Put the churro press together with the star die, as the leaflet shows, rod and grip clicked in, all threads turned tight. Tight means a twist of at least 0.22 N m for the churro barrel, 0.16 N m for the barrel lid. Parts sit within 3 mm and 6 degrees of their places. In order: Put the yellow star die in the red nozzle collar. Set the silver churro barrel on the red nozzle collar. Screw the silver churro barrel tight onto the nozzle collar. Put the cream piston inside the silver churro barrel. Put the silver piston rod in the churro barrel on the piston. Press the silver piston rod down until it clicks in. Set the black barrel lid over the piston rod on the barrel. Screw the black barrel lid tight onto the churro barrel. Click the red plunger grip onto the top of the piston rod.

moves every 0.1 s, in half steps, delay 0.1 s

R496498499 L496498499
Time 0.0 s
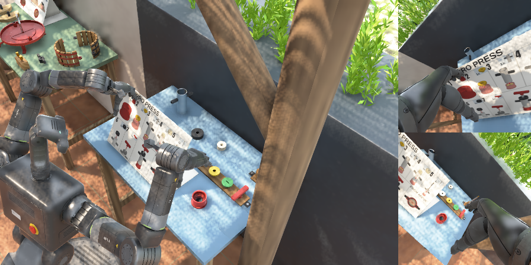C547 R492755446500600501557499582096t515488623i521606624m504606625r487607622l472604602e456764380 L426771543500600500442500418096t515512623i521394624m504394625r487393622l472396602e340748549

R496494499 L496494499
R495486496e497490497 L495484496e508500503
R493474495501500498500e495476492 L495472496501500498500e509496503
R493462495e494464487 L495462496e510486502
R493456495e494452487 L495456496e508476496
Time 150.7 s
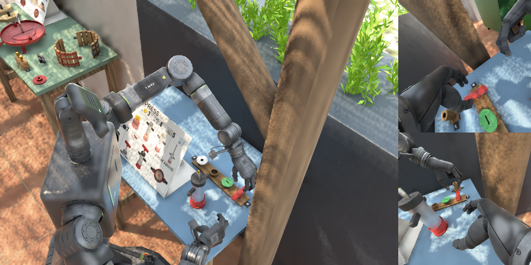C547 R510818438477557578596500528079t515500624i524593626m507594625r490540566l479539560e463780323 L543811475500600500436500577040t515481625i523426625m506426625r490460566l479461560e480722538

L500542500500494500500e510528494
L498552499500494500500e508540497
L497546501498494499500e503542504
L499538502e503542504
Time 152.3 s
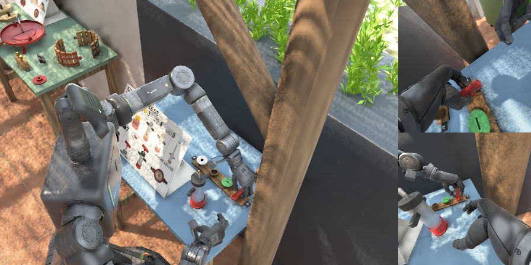C547 R510818438477557578596500528079t515500624i524593626m507594625r490540566l479539560e463780323 L544825475500600499432501574022t516471625i523433625m506435626r490460566l479461560e481734539

Lt500500499i500504500m500500499
Lt500500499i500504500
Lt500492498i500502499m500505498
Lt501482495i499505498m499511497r500500497l500500498
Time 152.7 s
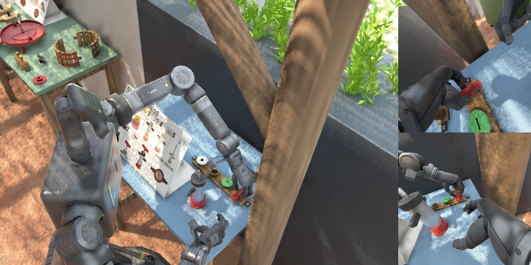C547 R510818438477557578596500528079t515500624i524593626m507594625r490540566l479539560e463780323 L544825475500600499432501574020t515471624i524436626m506436625r490460566l479461560e482734539

Lt503473491i499510496m499514495l501500497
Lt503473490i498512496m499514494r500500497
Lr500500497l501499497
Lt502474490r500500497
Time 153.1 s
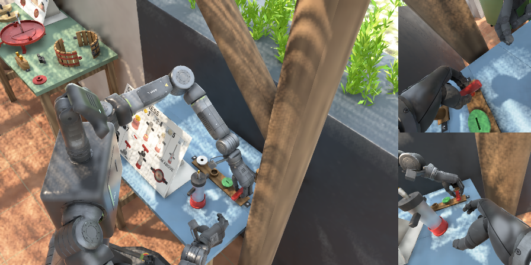C547 R510818438477557578596500528079t515500624i524593626m507594625r490540566l479539560e463780323 L544825475500600499432501574016t515468624i523437625m506438626r490460563l479461557e481734539

Lr500500497l500500498
Lr500500497l500500498
hold
Lr500499497l500499498
L498486499
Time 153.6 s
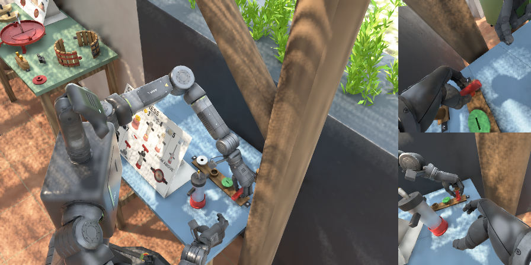C547 R510818438477557578596500528079t515500624i524593626m507594625r490540566l479539560e463780323 L544825475500600499432501574016t515468624i523436625m506437626r490460559l479460554e481734539

L498462499e489496513
L494440499r500499499l500499498e480484522
L485426499500498500500
L467418495500494500500
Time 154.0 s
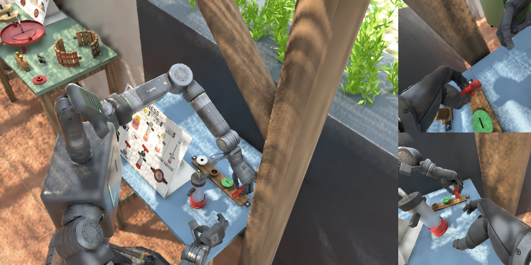C547 R510817438477557578596500528079t515500624i524593626m507594625r490540566l479539560e463780323 L543819475500600499432501573016t515468624i523436625m506437626r490459557l478459552e480732541

L446410491502490501500m499515493r499499499
L431408486502488501500
L427402482500488500500
L427402480500488500500e456450525
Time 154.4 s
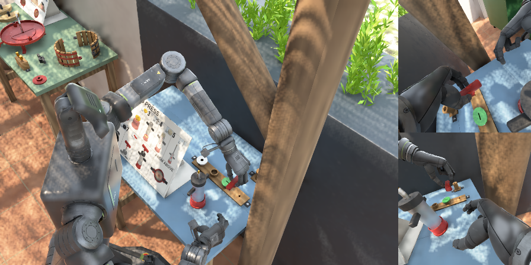C547 R510818438477557578596500528079t515500624i524593626m507594625r490540566l479539560e463780323 L534802473500600500428500569016t515468624i523436625m505438625r490458556l478458551e473722547

L428400478499486502500e460450518
L429400476499486502500
L427400476499488502500
L425408481502488501500t501475491r500499500
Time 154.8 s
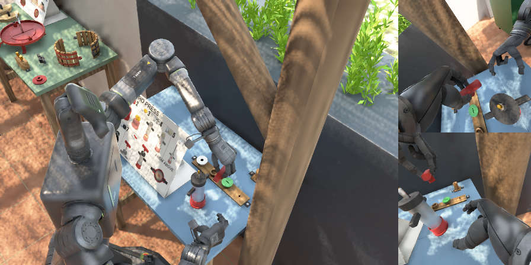C547 R510818438477557578596500528079t515500624i524593626m507594625r490540566l479539560e463780323 L520782469501600499422501562016t515468624i523436625m505438625r490458556l478458551e464713551

L422426491502488501500
L427450500501490503500e462476515
L439474506e465486516
L461492507
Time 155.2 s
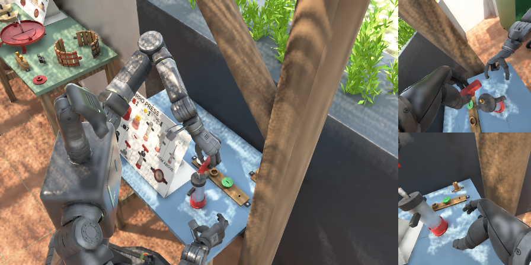C547 R510817438477557578596500528079t515500624i524593626m507594625r490540566l479539560e463780323 L506767467501600500417501556016t515469624i523437625m505438625r490457556l478458551e456707554

L482498505500500500500
hold
hold
hold
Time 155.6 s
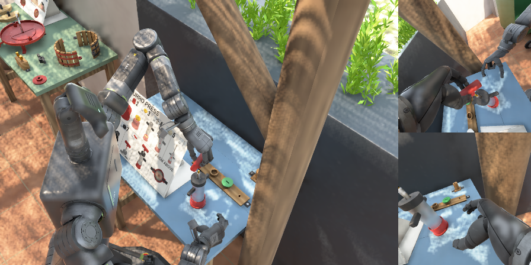C547 R510817438477558578596500528079t515500624i524593626m507594625r490540566l479539560e463780323 L500766468501600500417501555016t515469624i523437625m505438625r490457556l478458551e453706556

hold
hold
L500516500500510500500
L502532501501518498500
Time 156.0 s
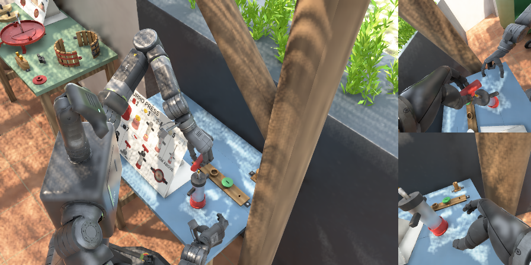C547 R510817438477557578596500528079t515500624i524593626m507594625r490540566l479539560e463780323 L501767468501600500417501556016t515469624i523437625m505438625r490457556l478458551e453706556

L501536503499518497500
L499530502498510499500
L498526499
L499522497500502500500
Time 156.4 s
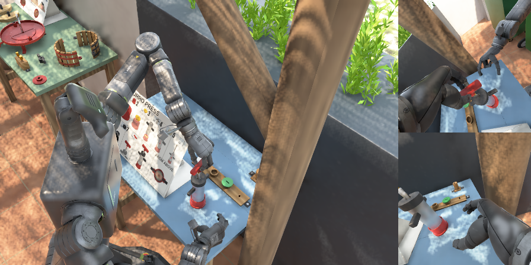C547 R510817438477558578596500528079t515500624i524593626m507594625r490540566l479539560e463780323 L501774469501600499423501564016t515469624i523437625m505438625r490457556l478458551e454711557

L498514499
hold
L498500499
hold
Lt500475491
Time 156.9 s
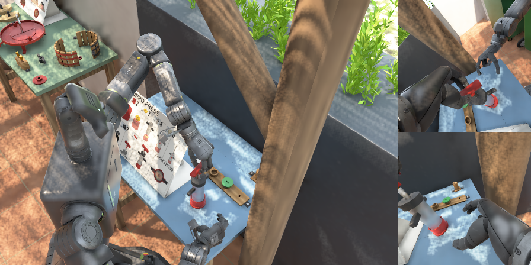C547 R510817438477558578596500528079t515500624i524593626m507594625r490540566l479539560e463780323 L501776469501600499423501564016t515469624i523437625m505438625r490457556l478458551e455712557

L498502499t503462482i498518493m500521489l500500501
L500508500t506452471i497524490m499527484
L500512500t507451470i497524489
L500514500i498524489m497528483l501500500
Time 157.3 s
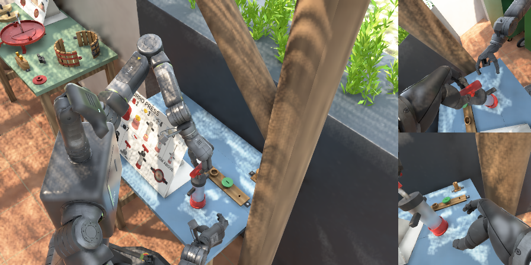C547 R510817438477558578596500528079t515500624i524593626m507594625r490540566l479539560e463780323 L501777469501600499423501564015t514468624i521437625m507438625r490457556l478458551e455713557

L498520499i500525489
L499526502
L499528502t509451468m498527485
hold
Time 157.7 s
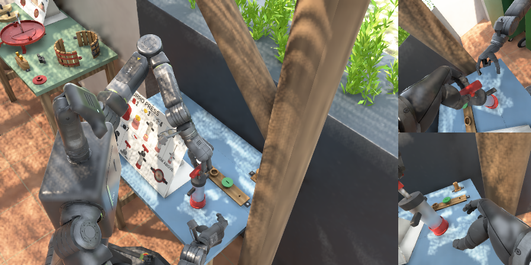C547 R509817438477558578596500528079t515500624i524593626m507594625r490540566l479539560e463780323 L501778468503600499423503564015t515468624i526438624m507438625r490457556l478458551e455713557

hold
L497514501t507452472i494521491m497525487
L497502501t506458478i494518493m497522490
R503498499 L500490500t504464484i495514495m498519492e496488498
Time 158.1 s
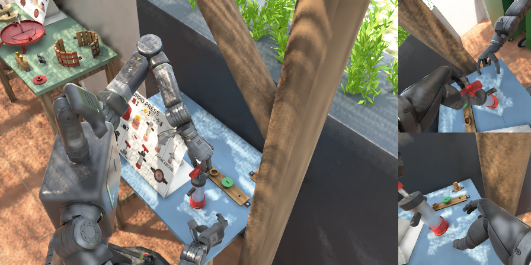C547 R509817438477558578596500528079t515500624i524593626m507594625r490540566l479539560e463780323 L501778469502600499423502564015t515468624i526438625m507438625r490457556l478458551e455713557

L500480500t504468486i497513495m498517492
L498470499t503471488i498512496m496516493
L498468499t503473489i498511496
L498478499t502474490m498515493
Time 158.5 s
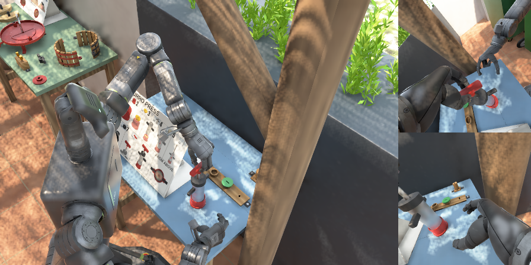C547 R510817438477557578596500528079t515500624i524593626m507594625r490540566l479539560e463780323 L501774469501600499423501564016t515468624i523437625m506437626r490457556l478458551e454711557

Lt502475491i499511497m500514494
Lt501476491m500513494
Li499510497
L498496499t501476492i499509497
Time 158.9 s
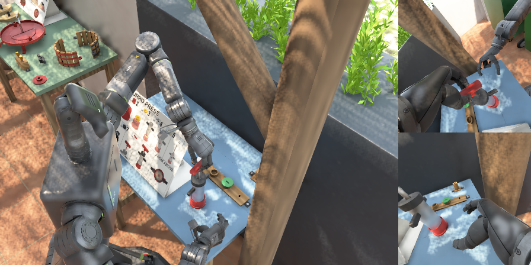C547 R510817438477558578596500528079t515500624i524593626m507594625r490540566l479539560e463780323 L501773469501600499423501564016t515469624i523437625m507438626r490457556l478458551e454710557

hold
L498504499t501477492m499512495
L498516499i499508497
L498524499
L498522499t500479493m499511496
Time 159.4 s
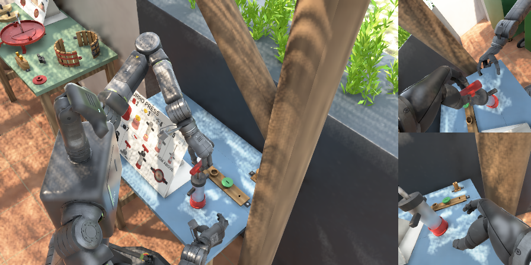C547 R510817438477558578596500528079t515500624i524593626m507594625r490540566l479539560e463780323 L501774469501600499423501564017t515469625i523437625m507438626r490457556l478458551e454711557

L498514499t500491497i500504499m500505498
Lt500501500i500500501m501500500
Li500499500m500499500
Lt500501500i500498500m500498500
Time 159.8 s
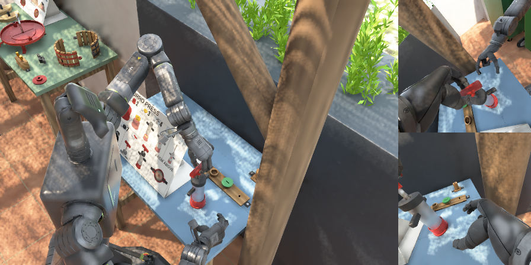C547 R510817438477558578596500528079t515500624i524593626m507594625r490540566l479539560e463780323 L501777469501600499423501564018t515470625i524436625m507437626r490457556l478458551e455713557

Lt500501500i500497500m499498500
L500500500t500503500i500496500m500496500
Lt500509500i500491500m500491500r500502503l501502502
Lt500510500i500490500m500490499r500501503l500501503
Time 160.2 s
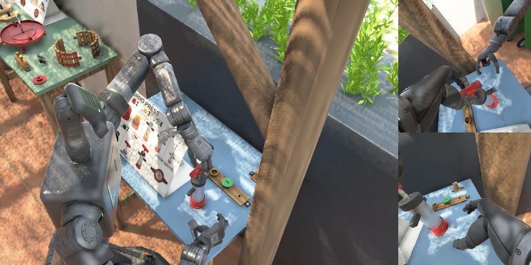C547 R510817438477558578596500528079t515500624i524593626m507594625r490540566l479539560e463780323 L501777469501600499423501564024t515472625i524433625m506434626r490457556l478458551e455713557

Li500494500m500493499r500502506l501502506
Ll500501505
Ll500500503
Lr500500502l500500502
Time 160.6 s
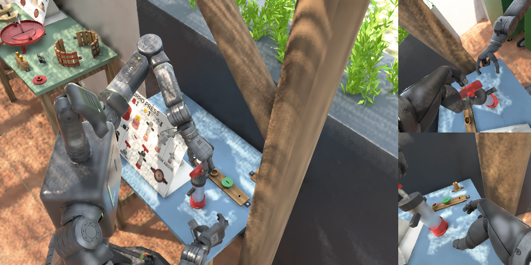C547 R510817438477557578596500528079t515500624i524593626m507594625r490540566l479539560e463780323 L501778469501600499423501564042t514482625i524425625m507424625r490459562l479461557e455713557

L499480497r500500502
L498456499r500500502
L491440513r500500502l501500501e465482512
L480438537e440498526
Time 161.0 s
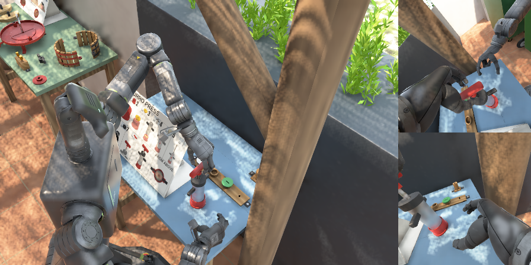C547 R510817438477557578596500528079t515500624i524593626m507594625r490540566l479539560e463780323 L501774469501600499423501564043t514482625i524425625m507424625r490459564l478461559e454711557

L471438555e423520538
L468434565e417528537
L475440557e433528527
L483452539
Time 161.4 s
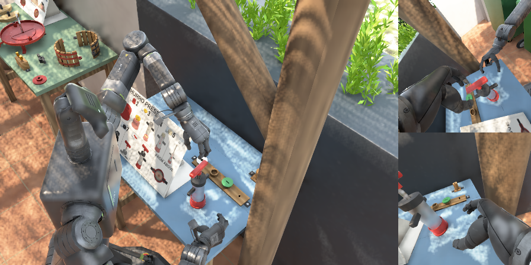C547 R510817438477557578596500528079t515500624i524593626m507594625r490540566l479539560e463780323 L496762478502600499423502564043t515482625i524425625m507424625r490459566l479461559e440714564

L494472517
L498486504
L501496498
hold
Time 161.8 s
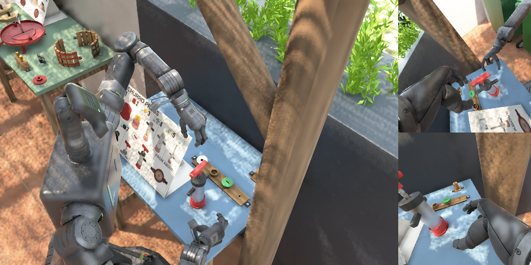C547 R509817438477558578596500528079t515500624i524593626m507594625r490540566l479539560e463780323 L494755484501600499423502564043t515482625i524425625m507424625r490459566l479461559e434716566

hold
hold
hold
hold
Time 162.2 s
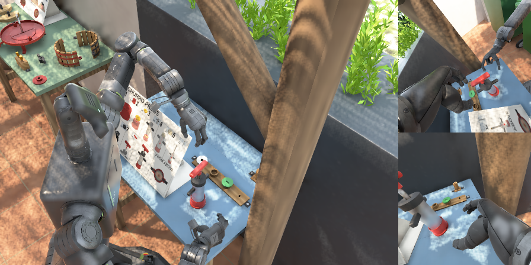C547 R510817438477558578596500528079t515500624i524593626m507594625r490540566l479539560e463780323 L494755484501600499423501564043t515482625i524425625m507424625r490459566l479461559e434716566

hold
hold
L501498498
hold
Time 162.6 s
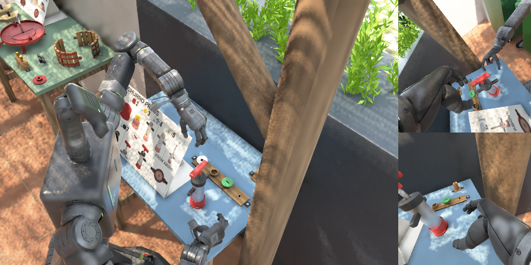C547 R510817438477558578596500528079t515500624i524593626m507594625r490540566l479539560e463780323 L494755484501600499423501564043t515482625i524425625m507424625r490459566l479461559e434716566

done
